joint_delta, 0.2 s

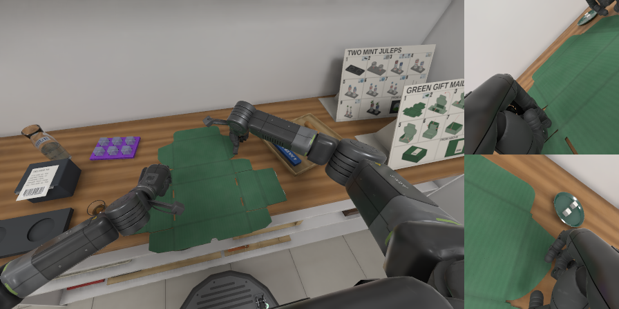R joints 63 26 -69 79 39 -77 62, 578 -134 821, -17 4 -99, 97 -20 -17, 26, tips 16 18 107, 16 75 107, 6 44 74, -10 40 66, -22 39 60. L joints 34 44 -64 120 -5 -60 63, 464 118 833, 38 -6 -92, -89 25 -38, 0, tips 21 -44 81, 17 -47 124, 6 -44 75, -10 -40 66, -22 -39 60. Torso joints 298. Base. Head -12 48. Camera 87 -16 1384, 63 -14 -77, -21 -98 1

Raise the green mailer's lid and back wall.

R542417519315535514442501i500500500m500500500r500500500l500500500 L518504470563589450431500t500501501i500500500m500500500r500500500l500500500 B500500500
